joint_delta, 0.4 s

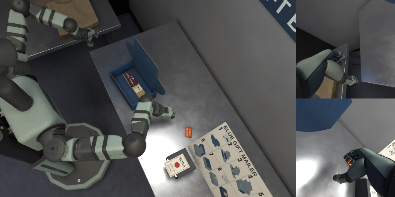R joints 110 40 56 95 63 24 -8, 572 -286 908, -1 -1 -100, 88 -48 -1, 57, tips 13 4 105, 18 74 105, 3 74 105, -10 74 102. L joints 123 53 49 116 69 26 -3, 495 327 938, -1 1 -100, -87 -49 0, 59, tips 13 -3 105, 18 -75 105, 3 -75 105, -10 -76 102. Torso joints 735. Base. Camera 221 -534 2097, 26 29 -92, 81 -59 4

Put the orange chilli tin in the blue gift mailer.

R443498479253418420368501t500500500i500500500m500501500r500500500 L500500500500500500501500t500501500i500500500m500499500r500500500 B500500500
